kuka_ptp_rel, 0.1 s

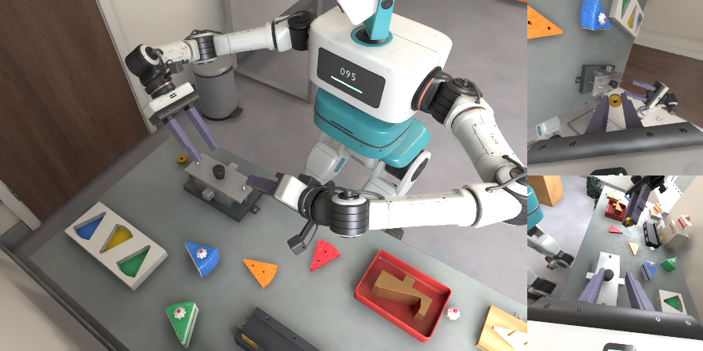R joints 78 44 -52 81 -65 89 -64, 523 -138 156, 0 74 -67, 97 16 17, 48. L joints 104 46 -98 86 -27 57 53, 516 49 182, 0 -88 -48, 49 -42 77, 28. Torso joints 213. Camera 833 434 832, -41 -47 -78, -72 70 -5

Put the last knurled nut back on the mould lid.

R: PTP_REL {A1 2.50, A2 0.06, A3 -2.42, A4 -0.72, A5 -4.36, A6 4.39, A7 -3.00}
L: PTP_REL {A1 4.77, A2 -4.60, A3 -3.98, A4 -1.12, A5 -2.50, A6 1.77, A7 11.26}
L: GRIP(18.5)
